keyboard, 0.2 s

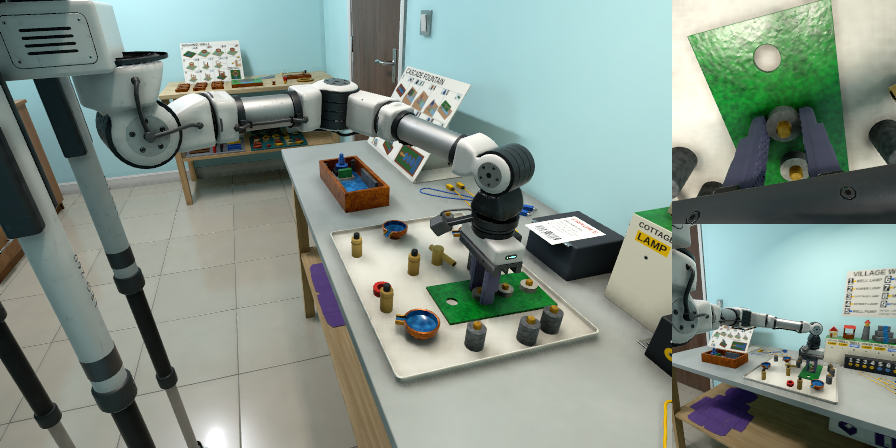R 235 440 543, 0 100 1, -19 -1 98, 27. Base. Camera 1262, -2 48 88, 100 4 0

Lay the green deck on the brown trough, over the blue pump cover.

> r9 x12
